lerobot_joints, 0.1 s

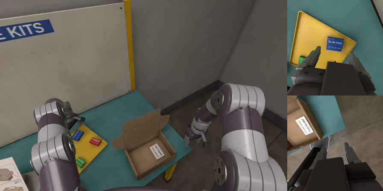R joints 11 19 40 97 1 24 -32, 401 -252 179, -1 1 -100, 34 -94 -1, 60. L joints 30 72 7 57 -5 42 46, 520 466 89, 1 7 -100, 96 -30 -1, 91. Torso joints 795. Base. Camera 26 3 894, 71 1 -70, 2 -100 0
{"right_j1.pos": 11.0, "right_j2.pos": 19.4, "right_j3.pos": 40.4, "right_j4.pos": 96.6, "right_j5.pos": 1.1, "right_j6.pos": 24.3, "right_j7.pos": -31.7, "right_grip.pos": 64, "left_j1.pos": 29.8, "left_j2.pos": 71.6, "left_j3.pos": 7.4, "left_j4.pos": 57.2, "left_j5.pos": -4.6, "left_j6.pos": 41.7, "left_j7.pos": 46.4, "left_grip.pos": 97, "t1.pos": 794.7, "forward.pos": 0.0, "left.pos": 0.0, "turn_left.pos": 0.0}

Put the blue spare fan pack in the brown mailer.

{"right_j1.pos": 11.0, "right_j2.pos": 19.4, "right_j3.pos": 40.4, "right_j4.pos": 96.6, "right_j5.pos": 1.0, "right_j6.pos": 24.3, "right_j7.pos": -31.7, "right_grip.pos": 64, "left_j1.pos": 29.6, "left_j2.pos": 72.4, "left_j3.pos": 7.1, "left_j4.pos": 56.1, "left_j5.pos": -5.5, "left_j6.pos": 41.5, "left_j7.pos": 47.7, "left_grip.pos": 97, "t1.pos": 794.8, "forward.pos": 0.0, "left.pos": 0.0, "turn_left.pos": 0.0}
